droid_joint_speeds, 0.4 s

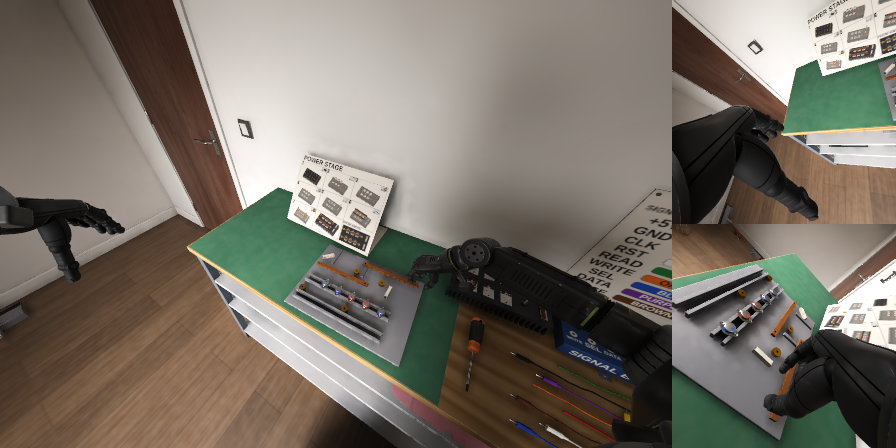R joints 32 65 -45 97 90 -51 -38, 489 -304 101, 0 0 -100, 60 80 0, 18, tips 13 18 105, 13 61 106, 5 36 62, -8 34 55, -18 33 50. L joints 156 84 -129 127 86 -80 42, 425 331 403, 0 0 -100, -100 0 0, 81, tips 13 10 103, 18 -89 104, 3 -90 105, -11 -90 102, -24 -88 86. Torso joints 835. Base. Camera 137 -11 663, 75 -10 -65, -13 -99 0

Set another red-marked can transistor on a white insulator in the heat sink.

[0.14, -0.39, -0.21, 0.29, -0.71, -0.09, 0.80, 0.78, 0.000, 0.000, 0.000, 0.000, 0.000, 0.000, 0.000, 0.000, 0.000, 0.000, 0.000, 0.000, 0.000, 0.000, 0.000, 0.00, 0.00, 0.00, 0.00, 0.00, 0.00, 0.00, 0.00, 0.000, 0.000, 0.000, 0.000, 0.000, 0.000, 0.000, 0.000, 0.000, 0.000, 0.000, 0.000, 0.000, 0.000, 0.000, 0.000, 0.000, 0.000, 0.000]
